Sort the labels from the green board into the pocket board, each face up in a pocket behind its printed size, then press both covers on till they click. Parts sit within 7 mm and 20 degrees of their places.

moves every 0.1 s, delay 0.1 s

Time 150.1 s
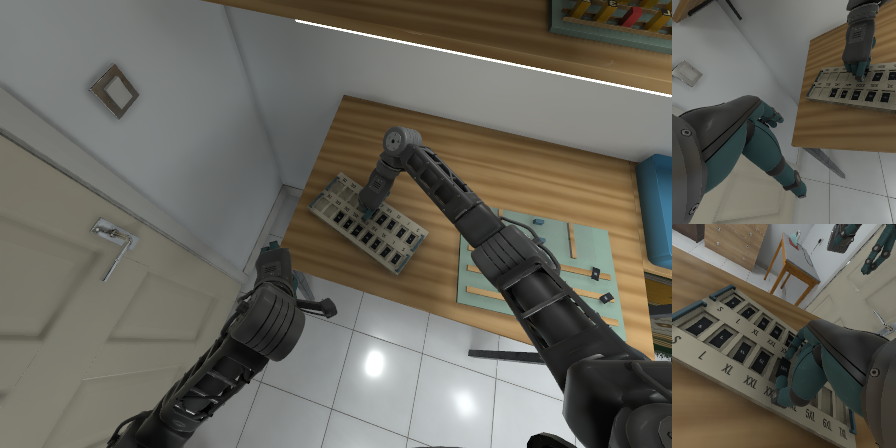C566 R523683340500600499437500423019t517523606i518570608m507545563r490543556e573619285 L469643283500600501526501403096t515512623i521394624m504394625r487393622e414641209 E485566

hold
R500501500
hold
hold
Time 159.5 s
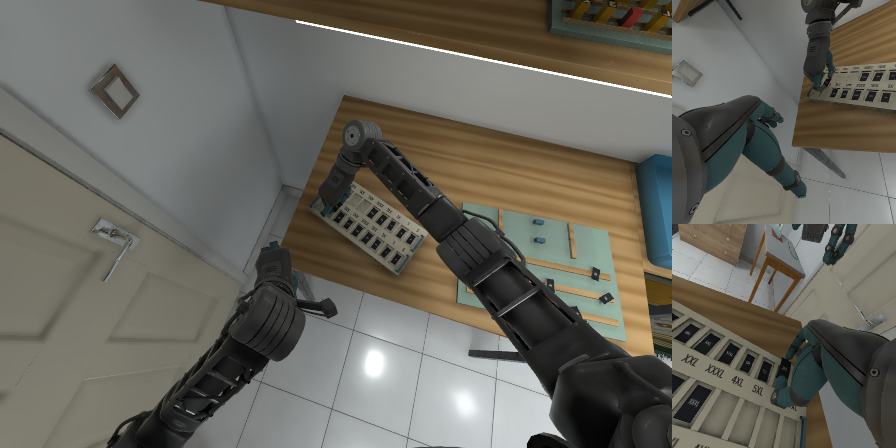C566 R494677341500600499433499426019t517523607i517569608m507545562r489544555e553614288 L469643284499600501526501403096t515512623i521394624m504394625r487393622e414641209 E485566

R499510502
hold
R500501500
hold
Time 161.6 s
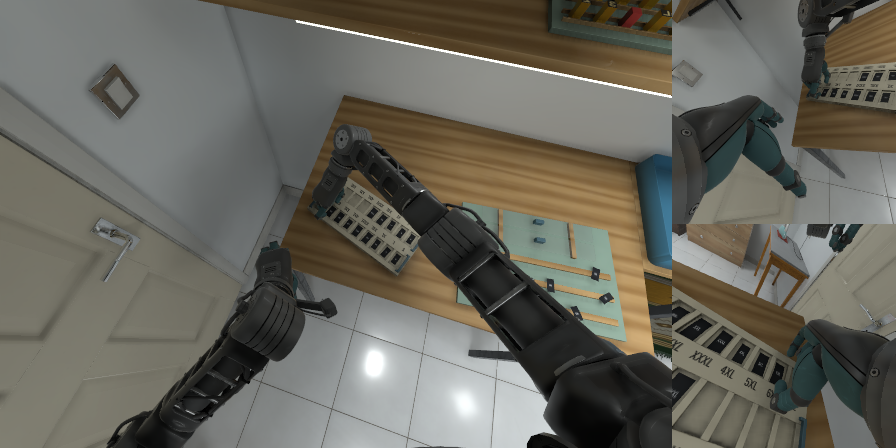C566 R491681342500600499434499425028t516517607i516576608m507544565r489542558e546611289 L469643284500600501526501403096t515512623i521394624m504394625r487393622e414641209 E485566

R526480489500516500500m500500506r501499505
R534485486500522500500t500501500m500500505r500499505
R540489483500526500500r500499504
R548493480499531501500r500499502
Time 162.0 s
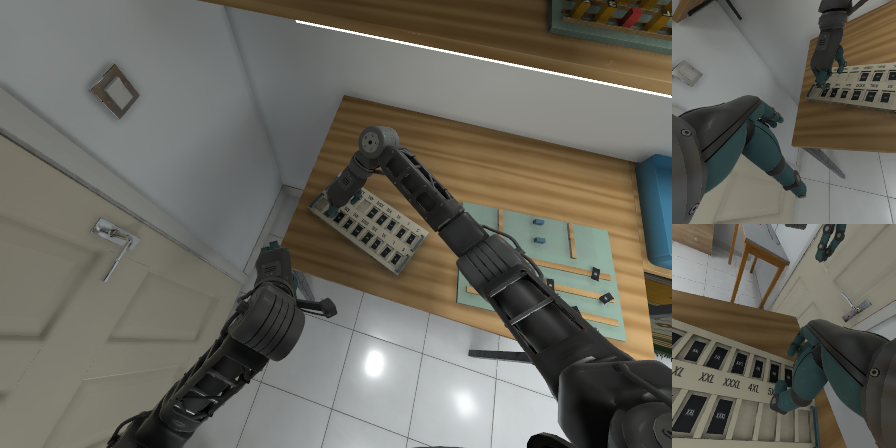C566 R506673336501600500413501450027t516518607i516576608m507543574r490541565e573626278 L469643283500600501526501403096t515512623i521394624m504394625r487393622e414641209 E485566

R554497478499536501500
R558499476500538501500
R557500476500538501500
R557500477500537501500e549500436
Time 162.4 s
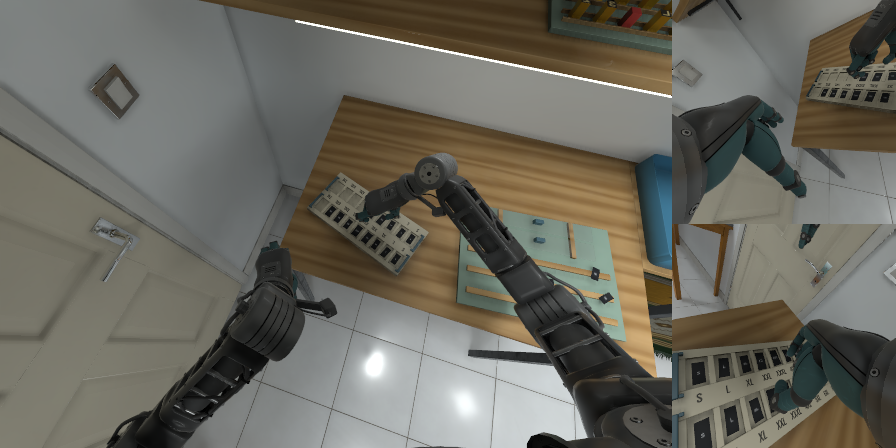C566 R527672327500600500400500496027t516518607i516576608m507543574r490540566e594631260 L469643283500600500526501403096t515512623i521394624m504394625r487393622e414641209 E485566

R557500477499537500500e540496435
R557500477499538500500e531494433
R557501477500538500500e520493431
R557501477500537500500e508494431
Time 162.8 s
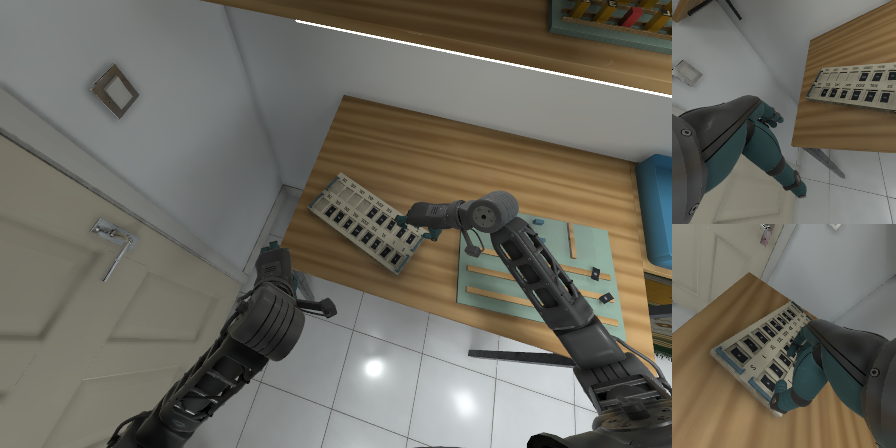C566 R551671318500600500413500550027t516518607i516576608m507543574r490540566e612630232 L469643284500600500526501403096t515512623i521394624m504394625r487393622e414641209 E485566

R557501477499537500500e495496433
R557501477499538500500e484499437
R557502477500538500500
R558502477500538499500
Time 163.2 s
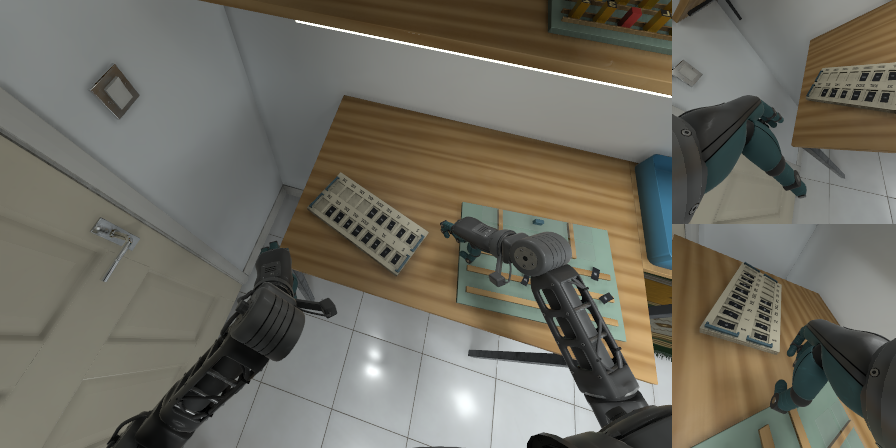C566 R576671308499600500453499588027t516518607i516576608m507543574r490540566e611628203 L469643283500600500526500403096t515512623i521394624m504394625r487393622e414641209 E485566

R558502477499538499500
R557502477499538500500
R556503477499537500500e476499475
R554507478499536500500e490493481
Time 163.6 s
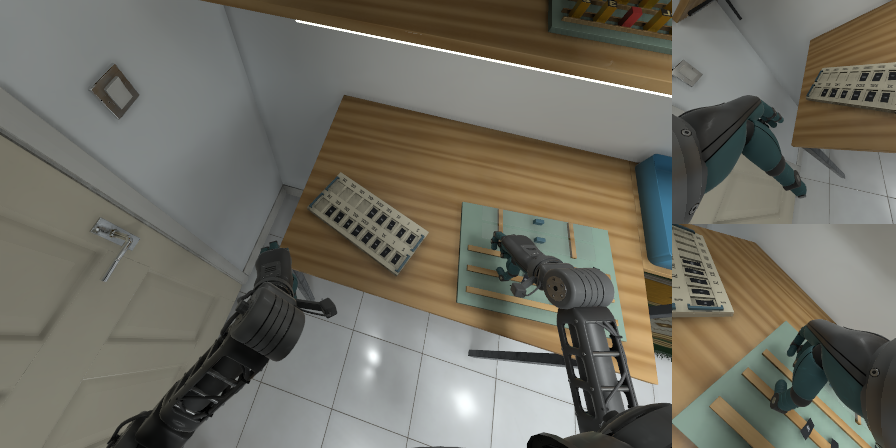C566 R604671296500600500514500599027t516518607i516576608m507543574r490540566e596628182 L469643283500600500526501403096t515512623i521394624m504394625r487393622e414641209 E485566

R550511481499533500500e500490486
R540516484500527500500e505491491
R529518488500520500500e506493495
R517516493500512500500e501499499
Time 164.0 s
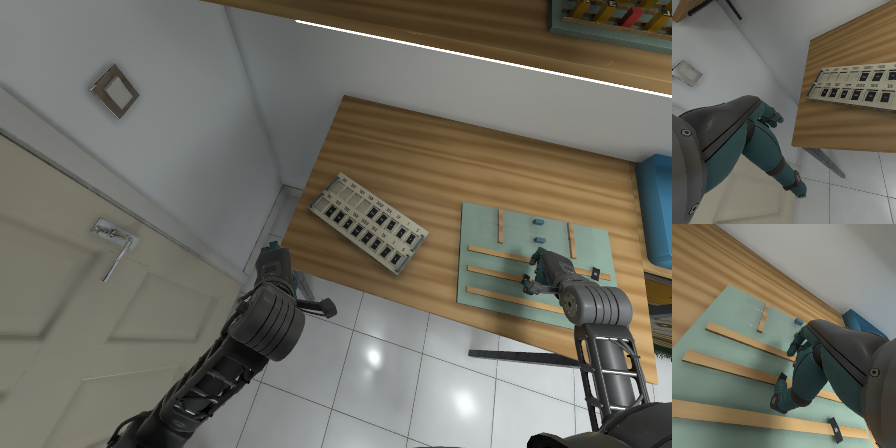C566 R621676289500600500549500587027t516518607i516576608m507543574r490540566e597625178 L469643283500600500526501403096t515512623i521394624m504394625r487393622e414641209 E485566

R507512498500506500500e497502501
R501507499e497503502
Re498501501
R500501500
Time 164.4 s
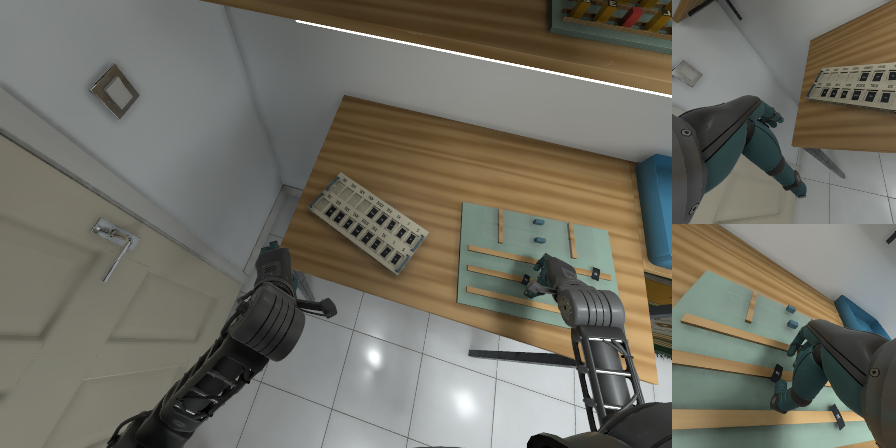C566 R624680288500600500556500583027t516518607i516576608m507543574r490540566e597625178 L469643284500600501526501403096t515512623i521394624m504394625r487393622e414641209 E485566

hold
R500502500
R500508500499499500500
R500514500
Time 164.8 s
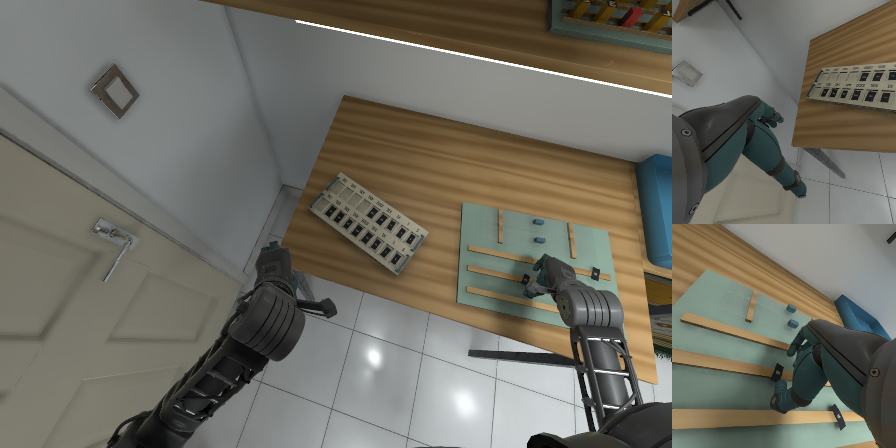C566 R624681288500600500556500583027t516518607i516576608m507543574r490540566e597625178 L469643283500600501526501403096t515512623i521394624m504394625r487393622e414641209 E485566

R499514501
R499510500
R500505500
hold
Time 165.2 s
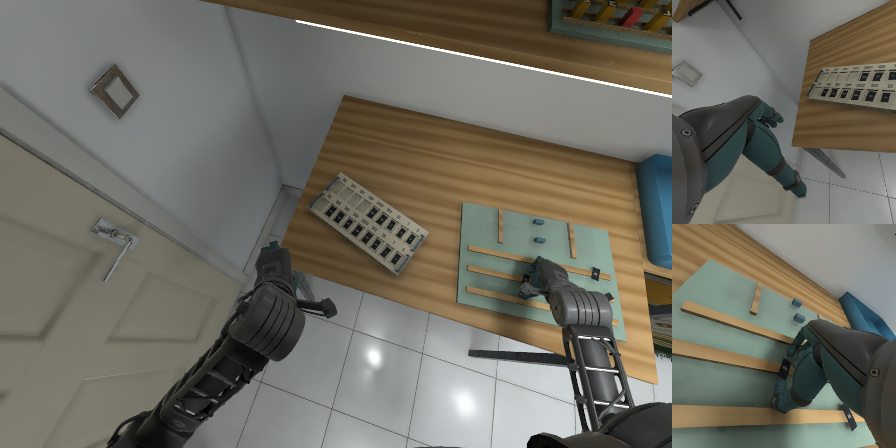C566 R624686288500600499556500583027t516518607i516576608m507543574r490540566e596626179 L469643283500600501526501403096t515512623i521394624m504394625r487393622e414641209 E485566

hold
Rt500501500i500497500
Rt501505500i501495500
Ri501495500
Ri501495500
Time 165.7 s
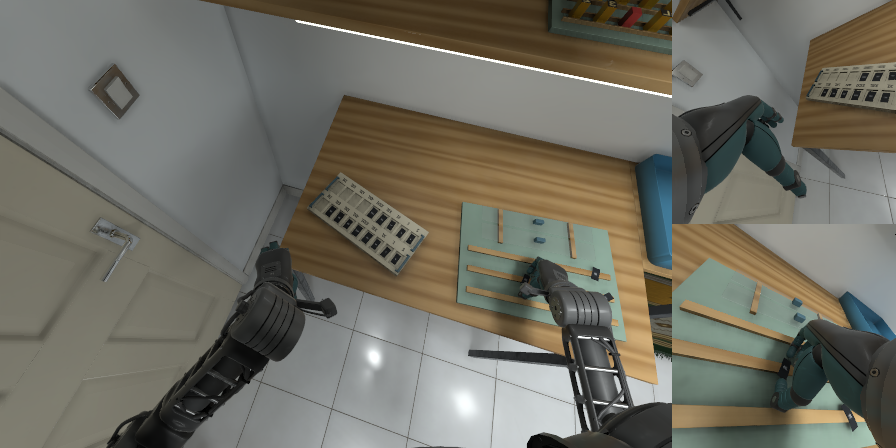C566 R624686288500600499556500583022t516521607i517573608m507543574r490540566e596626179 L469643283500600501526501403096t515512623i521394624m504394625r487393622e414641209 E485566

Ri500495500
Ri500495500
Rt500496500i501495500
Ri501495500
